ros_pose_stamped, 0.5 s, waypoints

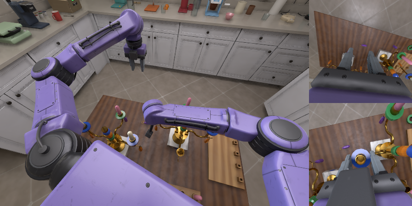R 396 152 257, 43 6 -90, 23 -97 5, 53. L 526 359 407, 0 0 -100, 32 -95 0, 42. Base. Head 29 54. Camera 114 35 807, 51 28 -81, 48 -88 0
right_pose: {position: {x: 0.3960, y: 0.1523, z: 0.2567}, orientation: {x: -0.968, y: -0.118, z: -0.223, w: 0.001}}
right_gripper: {position: 0.0531}
left_pose: {position: {x: 0.5257, y: 0.3588, z: 0.4068}, orientation: {x: 0.987, y: 0.162, z: 0.001, w: 0.000}}
left_gripper: {position: 0.0417}
base: {forward: 0.0000, left: 0.0000, turn_left: 0.000}
head: {pan: 0.498, tilt: 0.948}

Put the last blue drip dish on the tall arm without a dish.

right_pose: {position: {x: 0.3925, y: 0.1512, z: 0.2633}, orientation: {x: -0.968, y: -0.118, z: -0.222, w: 0.002}}
right_gripper: {position: 0.0701}
left_pose: {position: {x: 0.5257, y: 0.3587, z: 0.4068}, orientation: {x: 0.987, y: 0.162, z: 0.001, w: 0.000}}
head: {pan: 0.497, tilt: 0.948}
